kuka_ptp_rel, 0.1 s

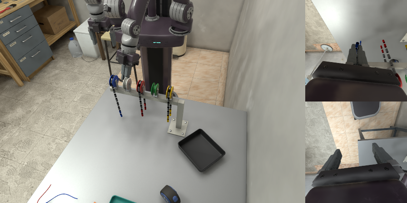R joints -4 -8 10 133 0 44 4, 294 -174 234, 0 0 -100, 0 100 0, 94. L joints -28 14 29 98 -6 17 10, 465 -17 164, 34 -15 -93, 39 92 0, 7. Torso joints 686. Camera 1099 275 742, -65 -17 -74, -21 98 -4

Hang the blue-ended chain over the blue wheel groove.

L: PTP_REL {A1 0.51, A2 2.96, A3 0.10, A4 -2.24, A5 0.45, A6 -0.84, A7 -0.88}
L: GRIP(0.3)
